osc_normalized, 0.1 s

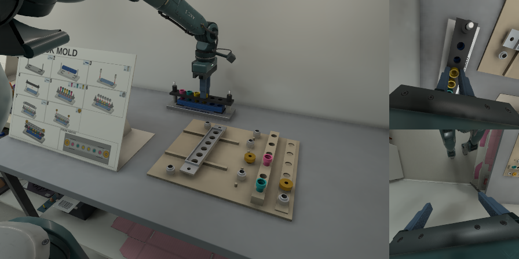R 317 -153 492, 0 0 -100, 0 100 0, 110. L 217 748 73, 0 0 -100, -33 -94 0, 21. Base. Camera 246 -42 425, -7 84 -54, 100 8 0

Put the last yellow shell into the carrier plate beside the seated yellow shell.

[0.000, 0.000, 0.000, 0.000, 0.000, 0.000, -1.00, 0.001, 0.001, -0.003, 0.000, 0.000, 0.000, 0.72, 0.000, 0.000, 0.000]
